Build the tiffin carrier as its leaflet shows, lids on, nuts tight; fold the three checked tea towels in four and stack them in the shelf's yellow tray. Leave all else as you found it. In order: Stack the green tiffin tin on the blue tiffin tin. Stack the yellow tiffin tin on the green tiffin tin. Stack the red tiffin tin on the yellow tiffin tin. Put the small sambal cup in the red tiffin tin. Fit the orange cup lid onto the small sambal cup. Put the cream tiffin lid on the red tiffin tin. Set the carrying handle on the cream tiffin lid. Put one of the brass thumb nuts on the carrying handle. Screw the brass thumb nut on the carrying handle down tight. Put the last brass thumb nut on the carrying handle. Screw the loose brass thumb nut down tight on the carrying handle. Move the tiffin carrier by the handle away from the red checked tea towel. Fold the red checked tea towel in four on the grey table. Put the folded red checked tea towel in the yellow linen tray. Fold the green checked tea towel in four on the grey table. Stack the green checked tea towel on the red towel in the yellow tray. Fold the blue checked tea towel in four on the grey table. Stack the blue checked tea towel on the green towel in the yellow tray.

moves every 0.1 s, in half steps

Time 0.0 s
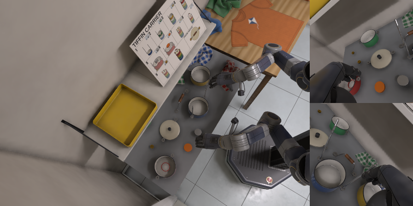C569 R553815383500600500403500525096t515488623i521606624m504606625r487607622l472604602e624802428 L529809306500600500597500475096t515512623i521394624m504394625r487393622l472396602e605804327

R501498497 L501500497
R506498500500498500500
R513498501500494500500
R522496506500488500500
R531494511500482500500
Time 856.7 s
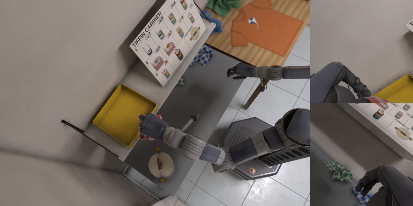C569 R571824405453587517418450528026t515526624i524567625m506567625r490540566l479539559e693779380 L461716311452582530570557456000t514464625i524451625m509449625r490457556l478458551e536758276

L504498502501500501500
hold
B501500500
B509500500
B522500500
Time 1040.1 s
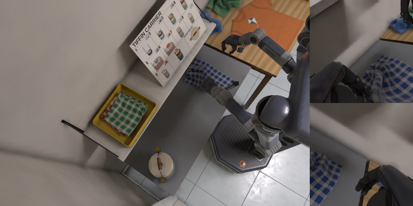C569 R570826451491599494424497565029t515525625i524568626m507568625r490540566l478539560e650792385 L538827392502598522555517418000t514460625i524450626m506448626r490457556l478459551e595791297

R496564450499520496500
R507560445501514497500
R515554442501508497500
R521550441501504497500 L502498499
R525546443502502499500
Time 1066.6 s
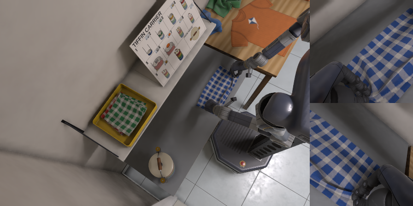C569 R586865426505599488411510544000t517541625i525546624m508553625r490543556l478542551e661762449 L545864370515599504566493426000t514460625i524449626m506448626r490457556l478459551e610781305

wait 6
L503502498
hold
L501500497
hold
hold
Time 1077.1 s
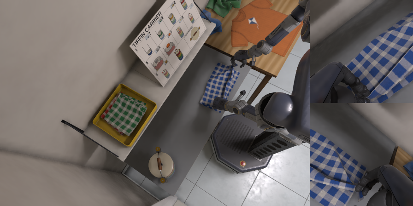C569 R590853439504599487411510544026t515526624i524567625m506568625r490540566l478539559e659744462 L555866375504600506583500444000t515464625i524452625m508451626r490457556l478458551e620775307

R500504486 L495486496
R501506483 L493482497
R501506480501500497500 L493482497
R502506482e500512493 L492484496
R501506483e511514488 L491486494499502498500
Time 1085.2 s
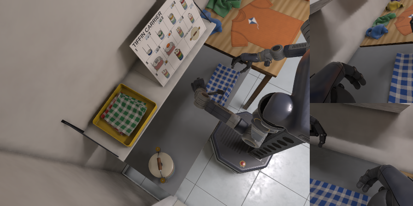C569 R583833421455584470418475552044t515517624i524576626m507576625r490540566l478539559e693761407 L527827390514597517518514403044t515482624i524424625m506424625r490460566l478461560e581789307

R489490464494490502500e497506492
R491490461493490500500e496506493
R490492456493488500500e496506493
R491492453492488498500e494508492
R492492452491488497500e495508489
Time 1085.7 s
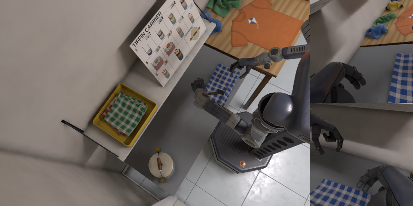C569 R580831411458582460414478545044t515517624i524576626m507576625r490540566l478539559e692762405 L527827390514597517518514403044t515482624i524424625m506424625r490460566l478461560e581789307

R495494453491486494500e493508490
R498498453494486492500e493510490
R500502457495490489500e492510488
R502504463496492486500e492510488
R503506469496494483500e491510489
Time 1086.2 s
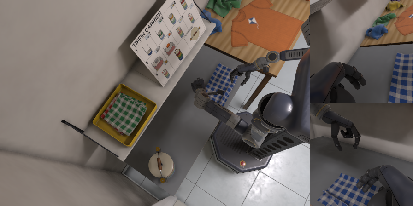C569 R580831398472582451407490536044t515517624i524576626m507576625r490540566l478539559e690765402 L527827390514597517518514403044t515482624i524424625m506424625r490460566l478461560e581789307

R505508475498496482500e491510489
R505508482502500482500e491510489
R504508492506504480500e491510489
R506510501508506480500e490510488
R502508511510510482500e490510488
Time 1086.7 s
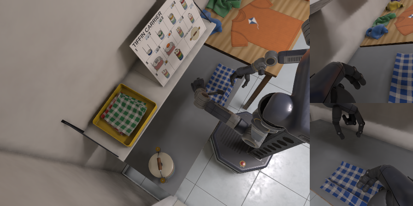C569 R582834396486588454408506539044t515517624i524576626m507576625r490540566l478539559e688768399 L527827390514597517518514403044t515482624i524424625m506424625r490460566l478461560e581788307

R500506519511514483500e491510489
R500502526514518486500e492510491 L502500499
R498498530516520487500e492508491
R495494537516524492500e489508491
R495490539517524493500e492508491
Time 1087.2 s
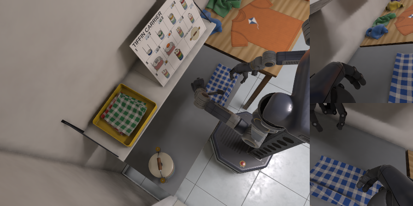C569 R581834405489594468418510557044t515517624i524576626m507576625r490540566l478539559e685770396 L527827390514597517518514403044t515482624i524424625m506424625r490460566l478461560e581788307

R495488539517524496500e491508494
R495484539516524499500e491506494
R494482538514522500500e493506493
R494482535514520500500e492506496
R497482531514518503500e495504496
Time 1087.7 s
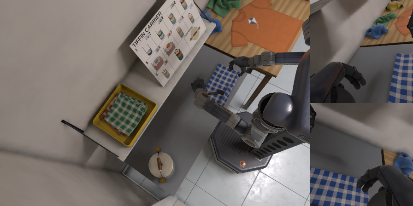C569 R579830417485598485432501573044t515517624i524576626m507576625r490540566l478539559e683772395 L527827390514597517518514403044t515482624i524424625m506424625r490460566l478461560e581788307

R496482527511514505500e497504495
R497486521508512504500e496504498
R498488516507508503500e496502498
R500492507506504501500e497500499
hold
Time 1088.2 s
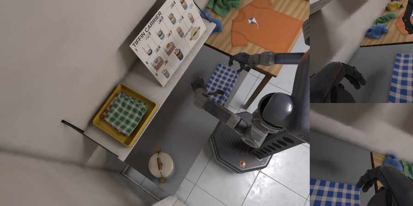C569 R578827422482598493438495579044t515517624i524576626m507576625r490540566l478539559e682773394 L527827390514597517518514403044t515482624i524424625m506424625r490460566l478461560e581789307

R502500499500502500500
hold
R502500499500500500500
hold
R501504497 L502504499
R501516497e500518500 L502516499e500518500
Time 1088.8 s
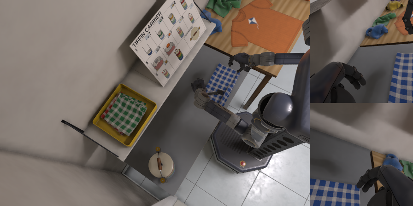C569 R578828421482598492439495579044t515517624i524576626m507576625r490540566l478539559e682773394 L527827390514597517519514403044t515482624i524424625m506424625r490460566l478461560e581789307

R502532499e500536500 L502532499e500536500
R502544499e500544500 L501546497e500544500
R502552499e499542498 L501552497e502542499
R502546499e500540500 L502546499e500540500
R502538499e500540500 L502538499e500540500
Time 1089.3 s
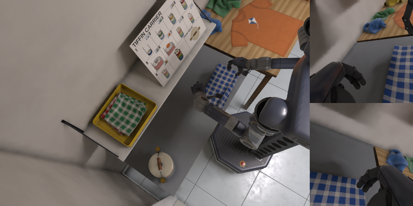C569 R578840422482598492439495579044t515517624i524576626m507576625r490540566l478539559e682783394 L527840390515597517518514403044t515482624i524424625m506424625r490460566l478461560e581799307

R502538499e500540500 L502538499e500540500
R501540497e500540500 L502540499e500540500
R501534497e500540500 L502534499e500540500
R502522499e501536502 L502520499e498538501
hold
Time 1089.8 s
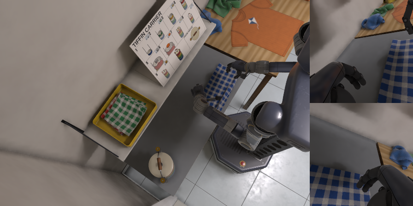C569 R578849422482598492439495579044t515517624i524576626m507576625r490540566l478539559e682794394 L527849390515597517519514403044t515482624i524424625m506424625r490460566l478461560e581810307

hold
hold
L501502497
hold
R501500497500502500500 L501500502500502500500
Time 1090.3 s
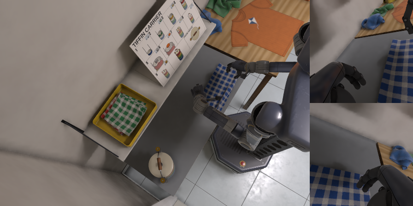C569 R578849422482598492439495579044t515517624i524576626m507576625r490540566l478539559e682795394 L527849390515597517518514403044t515482624i524424625m506424625r490460566l478461560e581811307

R500502493500506500500 L503500505500506500500
R499504488500510500500 L507502510500510500500
R499504484500512500500 L510504515499514498500
R498504482500514500500 L510506519499518498500
R498504482500516500500 L510506522499520498500
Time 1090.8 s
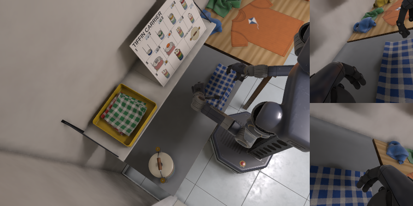C569 R577850418481598494448495585044t515517624i524576626m507576625r490540566l478539559e680796392 L529850394517597514506513401044t515482624i524424625m506424625r490460566l478461560e577811311

R499504484500516500500 L511506524497520499500
R499506484500516500500 L511506524497520499500
R498504482498514501500 L513506523499520498500
R496504483497514499500 L513506523499520498500
R499506484499516498500 L513506523497520499500
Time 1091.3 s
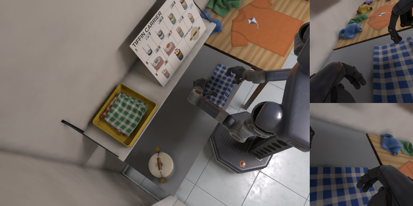C569 R576851414481598496461496592044t515517624i524576626m507576625r490540566l478539559e676798390 L532852400521597508487511401044t515482624i524424625m506424625r490460566l478461560e571810318

R498504482500516500500 L511506524496520498500
R498504482500514500500 L511506524499522498500
R499506484500514500500 L514506524499522498500
R499504484500516500500 L513506523499520498500
R498504482500516500500 L513504520499520498500
